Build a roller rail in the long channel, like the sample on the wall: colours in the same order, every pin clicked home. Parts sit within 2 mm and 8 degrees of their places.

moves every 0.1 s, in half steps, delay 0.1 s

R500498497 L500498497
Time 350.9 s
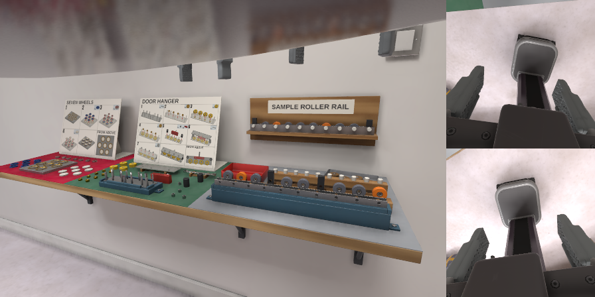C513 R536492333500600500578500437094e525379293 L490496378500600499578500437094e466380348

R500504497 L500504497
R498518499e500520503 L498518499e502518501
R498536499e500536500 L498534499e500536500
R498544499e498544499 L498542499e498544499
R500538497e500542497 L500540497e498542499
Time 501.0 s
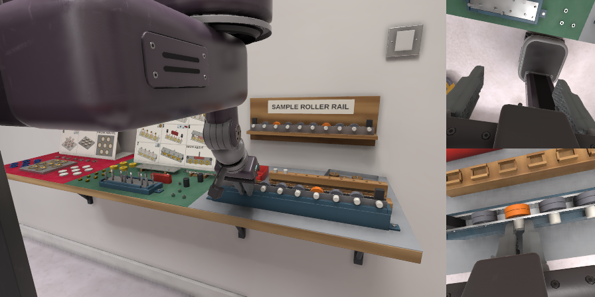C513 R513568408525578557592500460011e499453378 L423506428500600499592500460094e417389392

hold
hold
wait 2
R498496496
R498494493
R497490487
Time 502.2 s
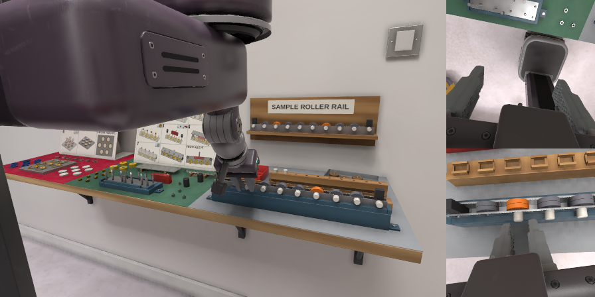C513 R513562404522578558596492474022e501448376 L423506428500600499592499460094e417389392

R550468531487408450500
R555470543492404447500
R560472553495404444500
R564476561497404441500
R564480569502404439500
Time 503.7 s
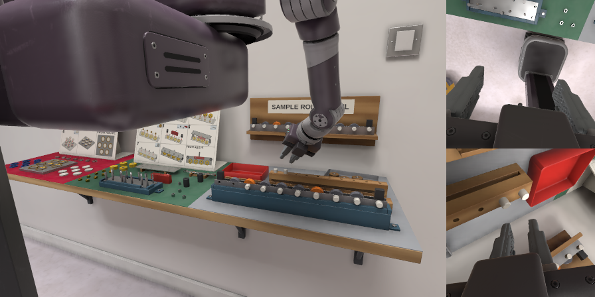C513 R547557445474566570408461503022e540460374 L424506428500600499592500460094e417389392

R492518501529444456500
R491512498519464471500
R494506498510480485500
R496502499505492494500
hold
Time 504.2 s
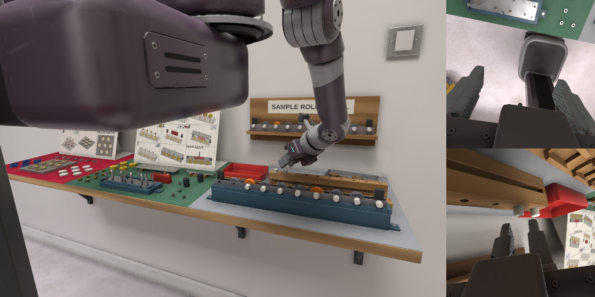C513 R546561446465562570410499456022e541470372 L424506428500600499592500460094e417389392

hold
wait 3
R498496499
hold
hold
R497500497
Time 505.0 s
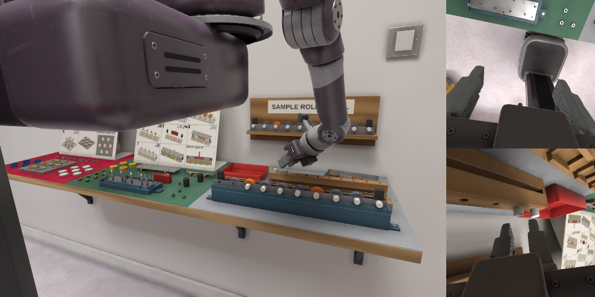C513 R546561446464561571411500455022e541470372 L424506428500600499592500460094e417389392

R497508497
R498514499
R498514499
R500514497
R500508497
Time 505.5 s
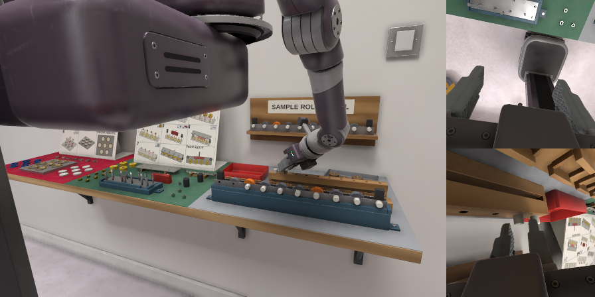C513 R546564446464561570411499455022e541473372 L424506428500600499592500460094e417389392

R498502499500500500478
R498498499
hold
hold
hold
R498494499
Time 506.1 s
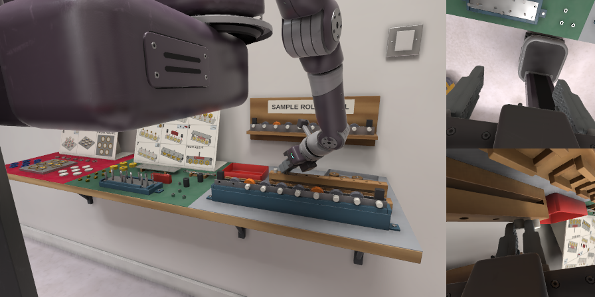C513 R546565446464561570411499455012e541475372 L424506428500600499592500460094e417389392

R498488499
R498478499
R498468499
R498458499
R495450496499502502500
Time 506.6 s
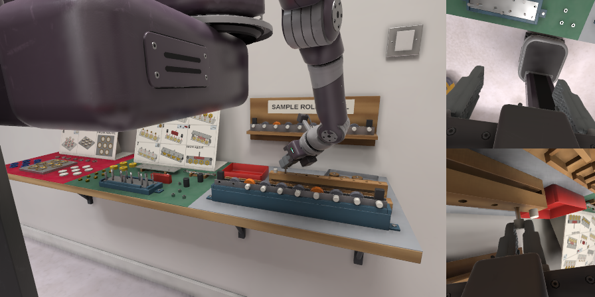C513 R546560446465561571410500455012e541470372 L424506428500600499592500460094e417389392

R483454483495510509500
R469464472488522521500
R461476465478544536500
R460486461471562551500
R459494458467576561500
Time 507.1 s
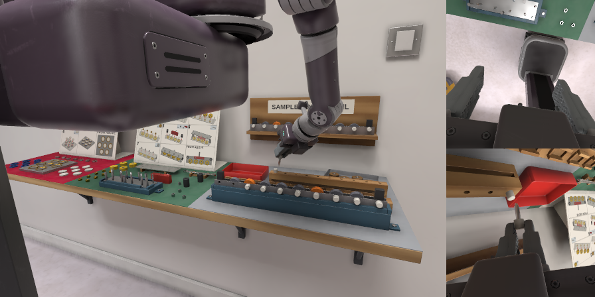C513 R540551440470564571405478480012e537456370 L424506427500600499592500460094e417389392

R458500454466584566500
R457504451470586567500
R456506450473588566500
R456508450477588565500
R453510447480590564500
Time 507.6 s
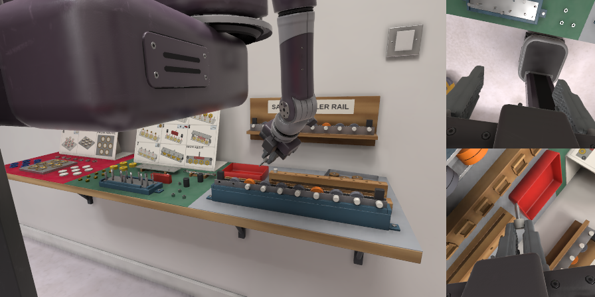C513 R529552427486571569449434556012e529445369 L424506428500600499592500460094e417389392

R450512448484592562500
R449514449488592561500
R447516448493594559500
R444518448495594559500
R440520450500596560500e420512506
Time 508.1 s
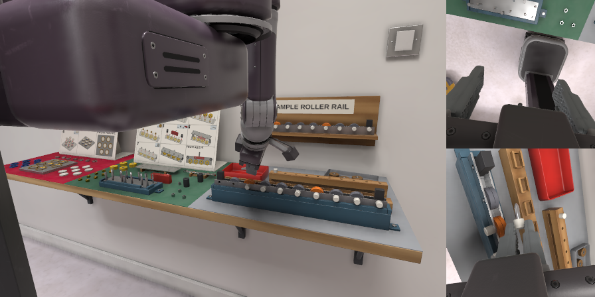C513 R516556413502576565547441566012e516443371 L424506428500600499592500460094e417389392

R439524454504596558500e410518508
R443528465506598555500e407526518
R451532477510596553500
R465532489513588547500
R479528500512576541500e467516499 Le502494510
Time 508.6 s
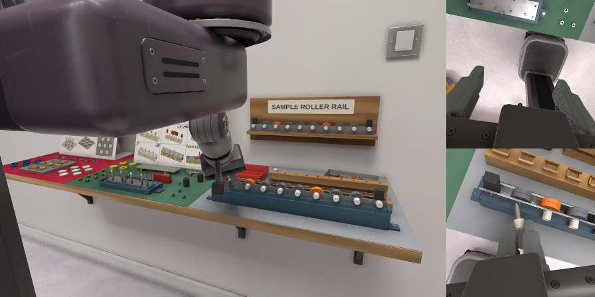C513 R502563404519578560598481494012e493448374 L423506428500600499592500460094e417389391

R491520505510552529500e474518499
R497512503506530515500e486512504
R500504500502512507500 Le500500500
hold
hold
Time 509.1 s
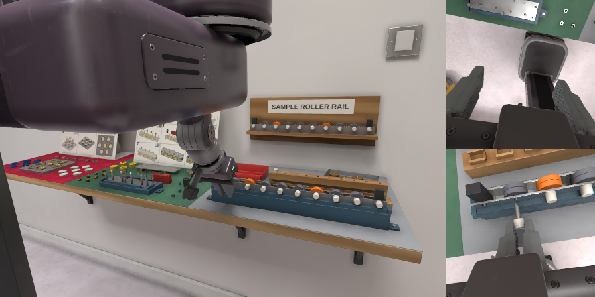C513 R500567406524579556592500460012e485452374 L423506428500600499592500460094e417389392

hold
hold
hold
R501500498
R503500497
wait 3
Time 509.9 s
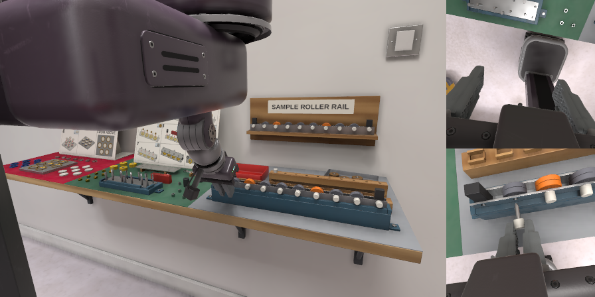C513 R500567405524579556592500460012e486453374 L423506428500600499592500460094e417389392

R502498501503502500500
R502498504
R505498509
R508498515
R512500517
R512498520
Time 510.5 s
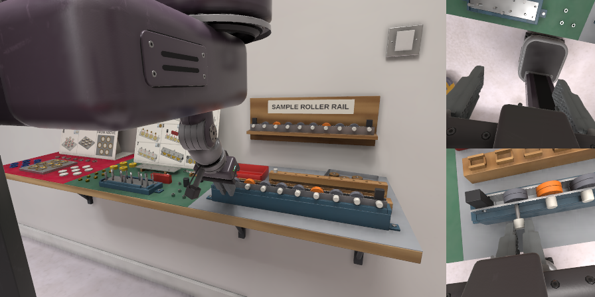C513 R501567408525578557591500460012e487453375 L423506428500600499592500460094e417389392

R512498523
R512498526
R511496525
R512496526
R511498525
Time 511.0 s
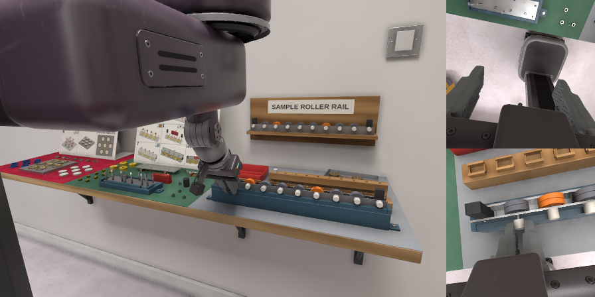C513 R503567411524579556592500460012e490453377 L423506427500600499592499460094e417389392

R507500514
R504500508
R500500503
R498500499
R498498496
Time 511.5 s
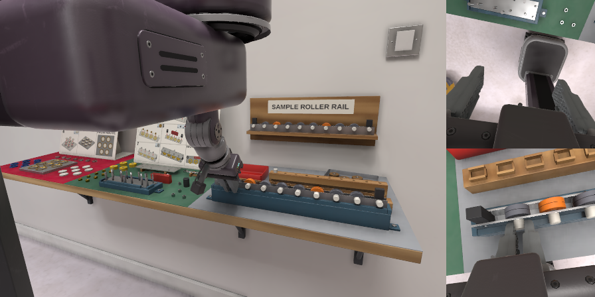C513 R503567412525579557591500459012e490453377 L423506427500600499592500460094e417389392

R498498496
hold
hold
hold
hold
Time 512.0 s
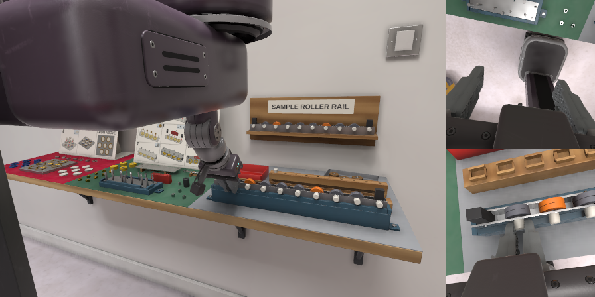C513 R503567412525578557591500459012e489453377 L423506428500600499592500460094e417389392

R500498497500500500510
hold
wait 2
R500498497
R499496494
R498492490
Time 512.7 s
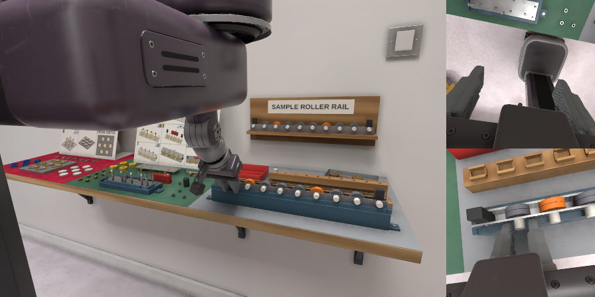C513 R503567412525578557591500459022e489453377 L423506428500600499592500460094e417389392

R496488486500498500500
R497482485497488495500
R501474483493472486500
R513468490492452475500
R530464504488428464500
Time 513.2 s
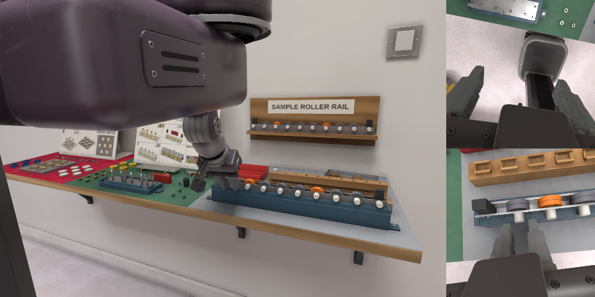C513 R502563409523579557595495469022e490449375 L423506428500600499592499460094e417389392

R544466519486410454500
R556468533490404450500
R561472546495402446500
R563474555498402443500
R565478562501404443500
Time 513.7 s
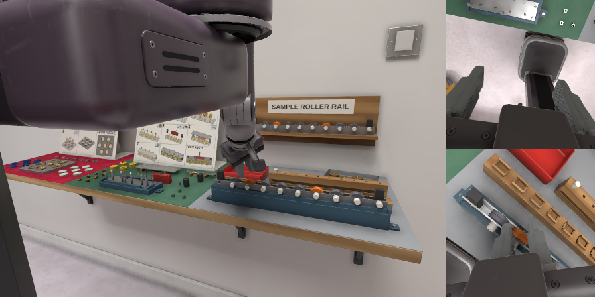C513 R514555416507578563578457545022e509441375 L424506428500600499592499460094e417389392

R567482569506404443500
R566486571509404442500
R560492568513406441500
R553500565519406440500
R542506559522408440500
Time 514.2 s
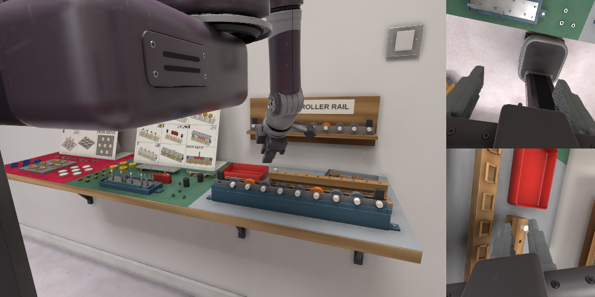C513 R529551433491575566497434575022e527443375 L424506428500600499592500460094e417389392

R531512550524410440500
R522516542529410441500
R514520530533412439500
R503524518538412438500
R495524509540418442500
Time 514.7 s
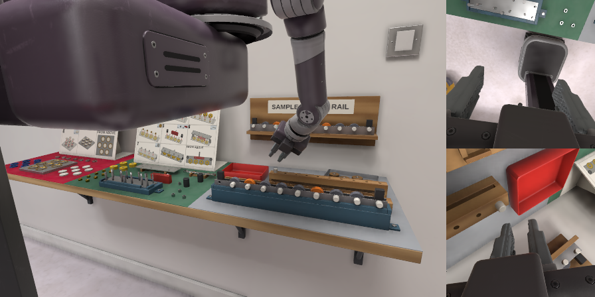C513 R539556448472568567412453511022e536457377 L424506428500600499592500460094e417389392

R490520502537430450500
R491516498531444460500
R491510498521464475500
R494506498512484489500
R497500497505494497500
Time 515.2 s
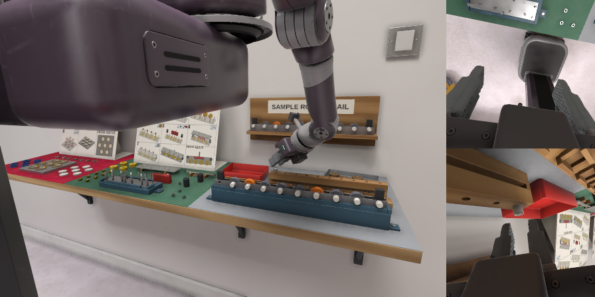C513 R538561449459562567414497449022e538471375 L424506428500600499592500460094e417389392

hold
R498498499
R498498499500502500500
R498498499
hold
